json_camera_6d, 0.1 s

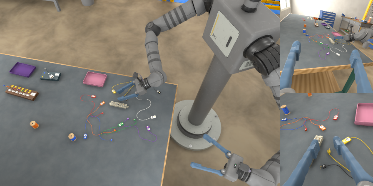R -117 13 1155, -88 38 30, -18 -82 54, 36. L 256 245 825, -85 -39 35, 52 -73 44, 124. Camera 1016, -2 -55 -84
{"right": {"position": [-0.117, 0.013, 1.155], "rotation": [-0.449, -0.418, -0.789, -0.176, -0.825, 0.537], "gripper": 0.036}, "left": {"position": [0.256, 0.245, 0.825], "rotation": [-0.088, -0.560, -0.824, 0.517, -0.733, 0.442], "gripper": 0.124}}

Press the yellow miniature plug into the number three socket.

{"right": {"position": [-0.119, 0.015, 1.161], "rotation": [-0.451, -0.424, -0.785, -0.175, -0.821, 0.544], "gripper": 0.015}, "left": {"position": [0.256, 0.245, 0.825], "rotation": [-0.087, -0.560, -0.824, 0.518, -0.732, 0.443], "gripper": 0.124}}
